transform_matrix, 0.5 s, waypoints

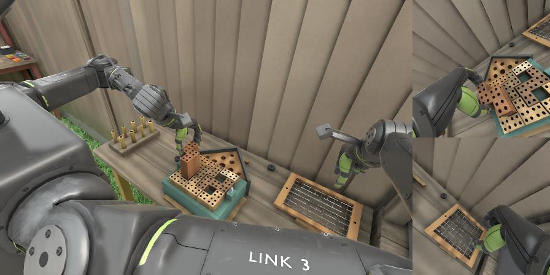R 541 -436 190, -1 -1 -100, 99 16 -1, 24, tips 15 20 124, 15 74 126, 6 44 74, -10 40 66, -22 39 59. L 404 -25 172, 0 -5 -100, -100 0 0, 53, tips 15 -12 124, 24 -80 125, 7 -80 125, -10 -43 56, -22 -42 51. Base. Camera 35 -377 593, 63 48 -60, 61 -79 1
right matrix: -0.165 0.986 -0.012 0.541 0.986 0.165 -0.005 -0.436 -0.003 -0.013 -1.000 0.190; gripper: 0.024; thumb: 0.015 0.020 0.124; index: 0.015 0.074 0.126; middle: 0.006 0.044 0.074; ring: -0.010 0.040 0.066; little: -0.022 0.039 0.059
left matrix: -0.004 -1.000 -0.004 0.404 -0.999 0.004 -0.048 -0.025 0.048 0.004 -0.999 0.172; gripper: 0.053; thumb: 0.015 -0.012 0.124; index: 0.024 -0.080 0.125; middle: 0.007 -0.080 0.125; ring: -0.010 -0.043 0.056; little: -0.022 -0.042 0.051
base: 0.000 0.000 0.000

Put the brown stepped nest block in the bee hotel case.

right matrix: -0.164 0.986 -0.013 0.541 0.986 0.164 -0.005 -0.436 -0.003 -0.013 -1.000 0.190; thumb: 0.016 0.019 0.124; little: -0.021 0.039 0.059
left matrix: -0.003 -1.000 -0.004 0.405 -0.999 0.003 -0.049 -0.025 0.049 0.004 -0.999 0.160; gripper: 0.038; thumb: 0.018 -0.048 0.115; index: 0.022 -0.061 0.122; middle: 0.006 -0.062 0.120; little: -0.021 -0.042 0.051
